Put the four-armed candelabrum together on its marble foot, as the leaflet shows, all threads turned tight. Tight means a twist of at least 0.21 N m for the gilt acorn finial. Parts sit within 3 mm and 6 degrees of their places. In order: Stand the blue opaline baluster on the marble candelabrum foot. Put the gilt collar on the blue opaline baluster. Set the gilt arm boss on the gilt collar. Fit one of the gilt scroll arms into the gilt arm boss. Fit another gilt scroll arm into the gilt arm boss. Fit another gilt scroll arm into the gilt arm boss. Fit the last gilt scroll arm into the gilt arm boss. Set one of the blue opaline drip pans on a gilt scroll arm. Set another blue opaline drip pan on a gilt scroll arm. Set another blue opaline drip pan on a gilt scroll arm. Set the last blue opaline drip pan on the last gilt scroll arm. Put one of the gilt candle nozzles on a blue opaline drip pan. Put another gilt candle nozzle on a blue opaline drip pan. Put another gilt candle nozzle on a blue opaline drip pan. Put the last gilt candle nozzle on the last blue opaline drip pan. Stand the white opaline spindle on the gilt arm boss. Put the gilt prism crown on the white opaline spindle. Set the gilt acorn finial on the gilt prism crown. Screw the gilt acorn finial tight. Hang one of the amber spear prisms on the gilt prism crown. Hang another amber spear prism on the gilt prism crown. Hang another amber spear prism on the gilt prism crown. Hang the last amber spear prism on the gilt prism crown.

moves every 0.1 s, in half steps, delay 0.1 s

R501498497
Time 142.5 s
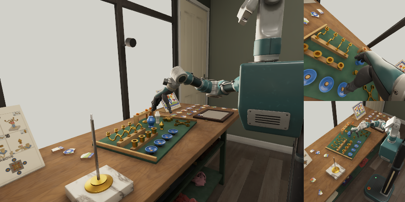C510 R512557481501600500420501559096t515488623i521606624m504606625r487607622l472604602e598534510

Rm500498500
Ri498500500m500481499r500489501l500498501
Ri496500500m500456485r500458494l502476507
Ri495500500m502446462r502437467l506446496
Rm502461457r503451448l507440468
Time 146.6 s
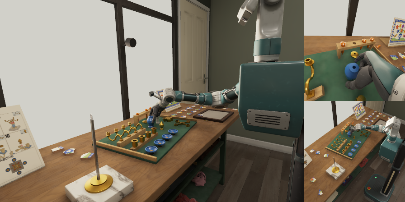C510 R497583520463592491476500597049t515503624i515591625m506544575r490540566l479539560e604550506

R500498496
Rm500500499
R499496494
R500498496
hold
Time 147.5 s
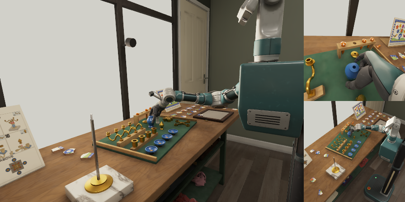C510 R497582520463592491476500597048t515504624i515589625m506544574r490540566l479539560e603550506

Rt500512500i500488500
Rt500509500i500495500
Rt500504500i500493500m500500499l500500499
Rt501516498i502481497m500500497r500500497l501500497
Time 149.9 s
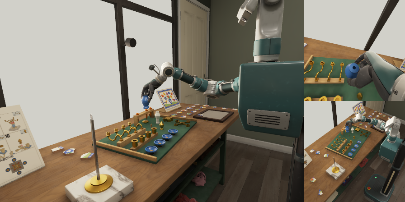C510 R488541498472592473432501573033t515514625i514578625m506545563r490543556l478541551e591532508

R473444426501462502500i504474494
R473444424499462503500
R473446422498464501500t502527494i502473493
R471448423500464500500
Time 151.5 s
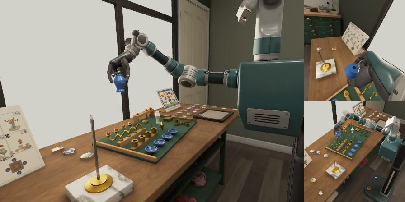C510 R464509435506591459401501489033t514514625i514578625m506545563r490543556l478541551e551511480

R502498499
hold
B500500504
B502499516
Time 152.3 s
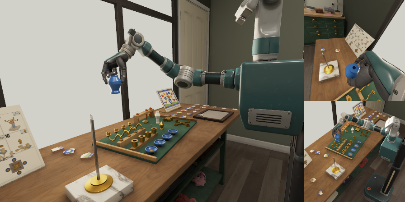C510 R459509422510591460402501479033t514514624i514578625m506545563r490543556l478541551e538511474

B508495571
B508496572
B508496568
B507496561
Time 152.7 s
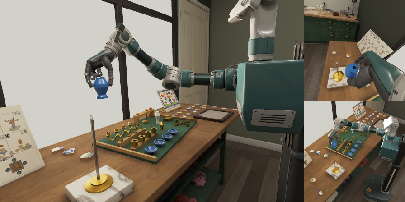C510 R453509394518591463409501459033t514514625i514578625m506545563r490543556l478541551e520511461

B505497552
B504498539
B503498524
hold
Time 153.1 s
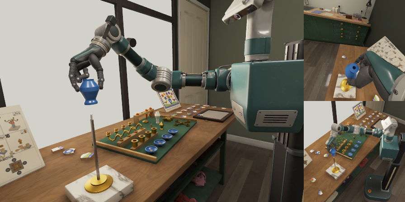C510 R453509373523591466416501446033t515514625i514578625m506545563r490543556l478541551e510511452

hold
hold
hold
hold
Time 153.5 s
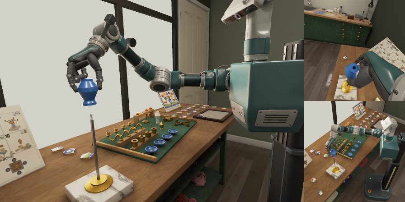C510 R453509373523591466416501446033t514514625i514578625m506545563r490543556l478541551e510511452

R502500499
R501512502
R502524504
R500528504
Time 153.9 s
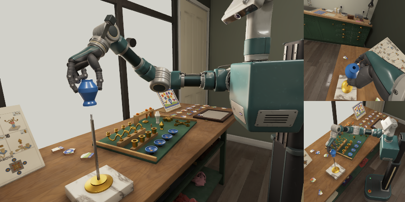C510 R453511374523591466416501446033t514514624i514578625m506545563r490543556l478541551e511513453

R499522503
R502512499
hold
hold
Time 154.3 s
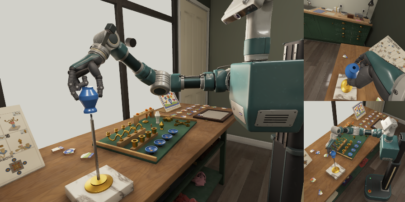C510 R453516374523591466416501446033t514514625i514578625m506545563r490543556l478541551e511515454

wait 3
R502498499
R503498501
hold
hold
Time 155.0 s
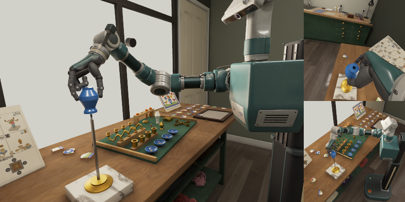C510 R453516374523591466416501446033t514514625i514578625m506545563r490543556l478541551e511515454

hold
R504506498
R504514498502500499500
R502518499
R501518497
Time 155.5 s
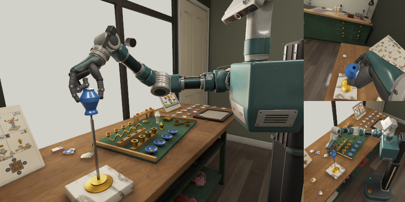C510 R453518375524591466416502446033t514514624i514578625m506545563r490543556l478541551e511517455

R502520499
R504520498
R502518499
R502516499
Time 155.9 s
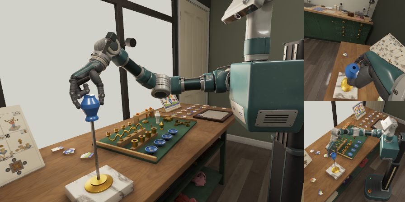C510 R453523374524591467416502446033t514514624i514578625m506545563r490543556l478541551e511520455

R502510499
hold
hold
R503524496
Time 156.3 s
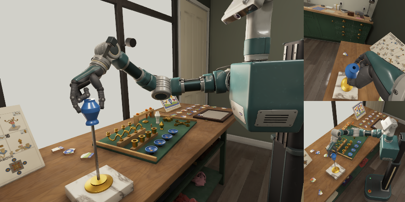C510 R453525375524591466416502446033t514514624i514578625m506545563r490543556l478541551e511521456

R503554496
R502574499
R502578499
R502580499
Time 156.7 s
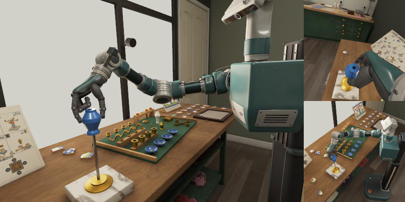C510 R453537375524591467416502446033t514514624i514578625m506545563r490543556l478541551e513531458

R502580499t501524496e515546510
R501582497e514540509
R501580497498500501500
R502578499
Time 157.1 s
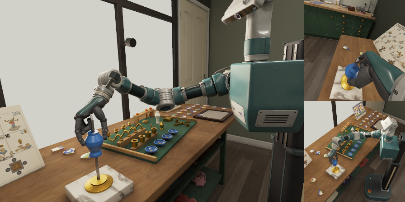C510 R453555374524591466416502445033t514513625i514578625m506545563r490543556l478541551e517540460

R502576499
R502558499
R504538498
R503524496
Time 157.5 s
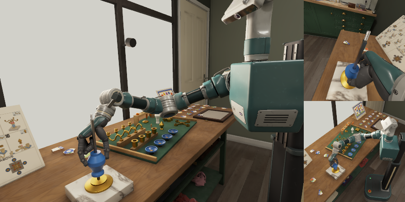C510 R453569375524591466416501446033t514513625i514578625m506545563r490543556l478541551e519547460

R501520497
hold
R502500499
hold
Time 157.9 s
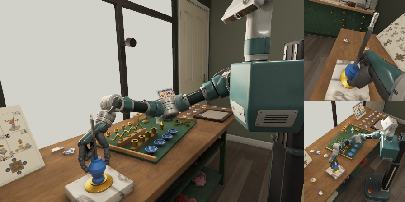C510 R453573374524591466416501445033t514513625i514578625m506545563r490543556l478541551e520549460

hold
R502500499t501513498i502488498
Rt499500500i500499500
Rt500499500i500501500
Rt500498500i500501500
Rt500498500i500501500
Rt500498500i500502500
Rt500493500i500508500m500499504r500499504l500500502
R503500496t501493500i500509500m500498507l500499503
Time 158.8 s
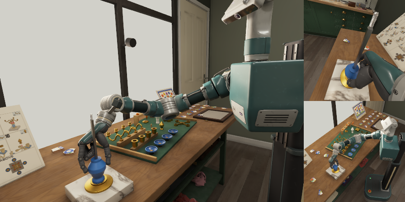C510 R453573375524591466416501445041t514508625i515583626m506545564r490543557l478541551e520549460

Rt501496500m500498507r500498507l501498506
Rm500500506
Rm500501505r500501503l500500503
Rm500500502r500500502l500500502
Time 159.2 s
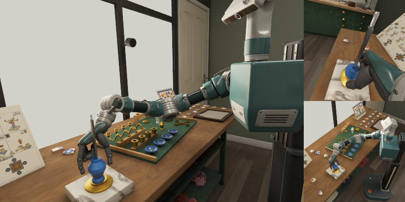C510 R453573374524591466416501446048t515504625i515590626m506543572r490541563l479540557e520549460

Rm500500503l500500502
hold
Rr500499501
R497490506t500499500i500501500
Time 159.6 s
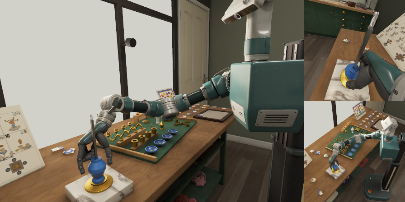C510 R453573374524591466416501446048t515504625i515590626m506543575r490540565l478540559e520549460

R485476524r500500501
R475460543
R469450557500504500500
R469444570500510500500m500500499
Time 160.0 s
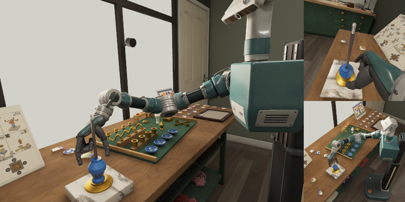C510 R448565383523591465416501446049t515503625i514590626m506543575r490540566l479540559e519544462

R475446585500516500500
R483452592499524498500e512476557
R491458595499530498500e520480564
R497464594500534500500
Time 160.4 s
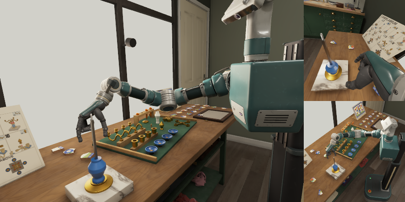C510 R444555403518590461408502462049t515503625i514591626m506543574r490540566l479540559e522539474

R503470591498538501500
R509478590497538499500
R514482592499538498500
R519484592499538498500
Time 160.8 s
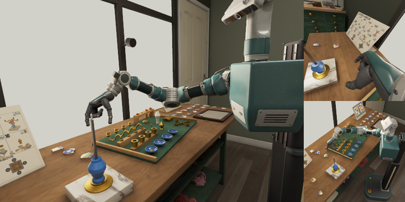C510 R445550423506590457401501489049t515503625i514591626m506543574r490540566l479540559e530539488

R522486590498536501500
R526488588498536501500
R529490586500538500500
R532492587500538500500e557492553
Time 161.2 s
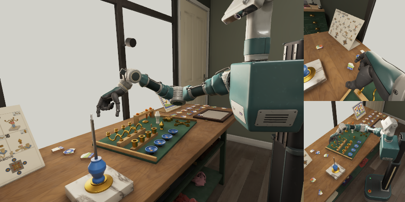C510 R450547443493589456402501518049t515503625i514591626m506543574r490540566l479540559e541539500

R534494586497536499500
R537494587497536499500
R537498584500538500500
R540498585500538500500
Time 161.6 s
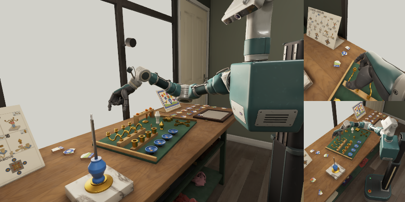C510 R457546462480589458410501544049t515503625i514591626m506543574r490540566l479540559e555538509

R542498584498538501500
R544500583498538501500
R544502581500536500500
R544500581501536502500e565476529
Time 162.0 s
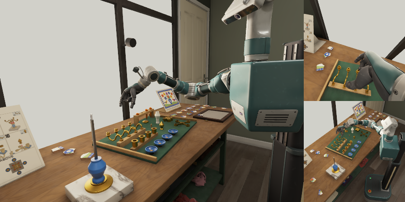C510 R466546481469588464426501568049t515503625i514591626m506543574r490540566l479540559e568535516

R546502580498538501500
R548502579498538501500
R550504578500538500500
R550504578501538502500
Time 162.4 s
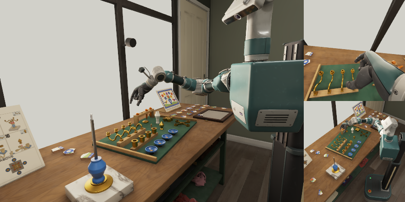C510 R476547499459587474448501586049t515503625i514591626m506543574r490540566l479540559e582530521

R550504578499538503500
R552504577499536503500
R553504576501536502500
R552504574500538500500
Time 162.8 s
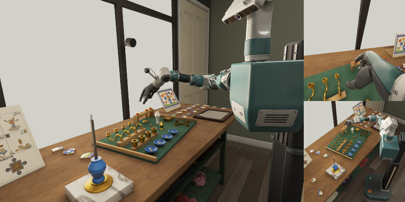C510 R487548516451586487474500597049t515503625i514591626m506543574r490540566l479540559e595522523

R552506574500538500500
R552506574501538502500
R554506573501538502500
R554506573501538502500
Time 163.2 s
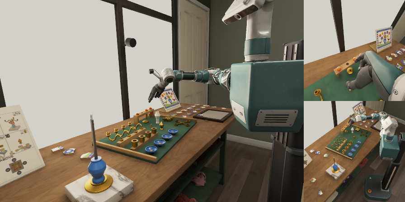C510 R498550533448586501502500600049t515503625i514591626m506543574r490540566l479540559e604513523

R554508573501538502500
R554508573501538502500
R556508572501538502500
R556508572501538502500
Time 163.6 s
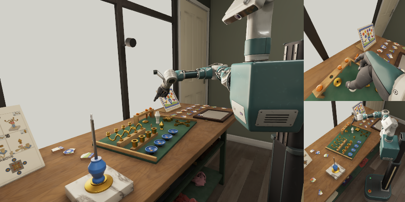C510 R510552550450585516530500595049t515503625i514591626m506543574r490540566l479540559e610506522

R556506572501538502500
R555508571500538500500
R555510571503538501500
R555512571503538501500
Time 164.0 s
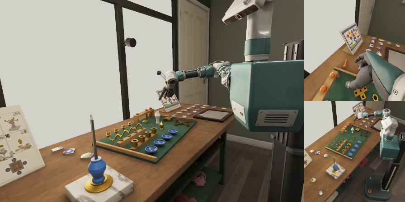C510 R522554567455584530556500583049t515503625i514591626m506543574r490540566l479540559e611503521

R556510572503538501500
R557512574501536502500
R559516578501534502500
R562520580503530501500
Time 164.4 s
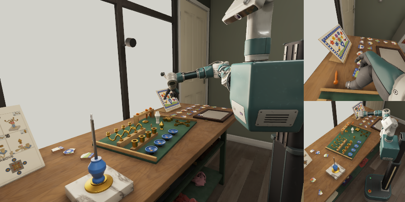C510 R535557584464583542576500565049t515503625i514591626m506543574r490540566l479540559e611504521

R562524580502522499500
R554528569502514499500
R538532548502508499500
R521526523
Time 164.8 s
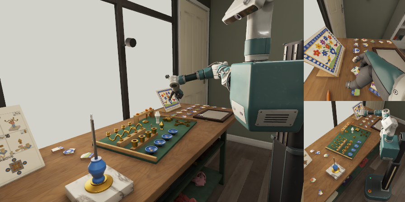C510 R547563599470583547583499555049t515503625i514591626m506543574r490540566l479540559e610505521

R508512507
R502500499501500502500
hold
hold
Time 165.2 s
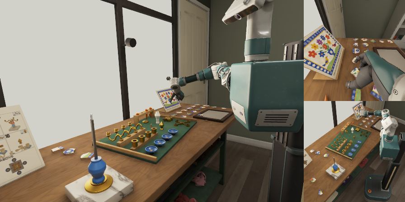C510 R548565600470583547583499555049t515503625i514591626m506543574r490540566l479540559e610505522

hold
hold
hold
R502498495
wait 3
B501502499
B505508499
